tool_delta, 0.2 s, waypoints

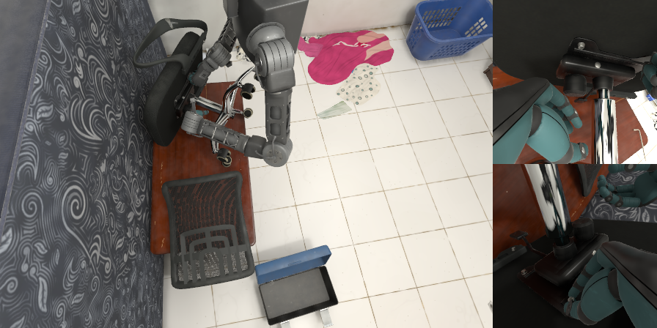R -249 1150 859, -62 58 52, -35 39 -85, 0, tips 15 36 124, 16 57 125, 6 44 65, -10 41 58. L -190 1173 676, 53 62 58, 82 -55 -17, 22, tips 15 -29 124, 21 -66 126, 4 -66 125, -12 -66 122. Base. Camera 1839, 1 94 34, 100 -1 0

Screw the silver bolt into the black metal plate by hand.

R500500501479500521500t501507499i501492497m500500499r500501500 L500499500t500500500i500500500m500500499r500501500 B500500500
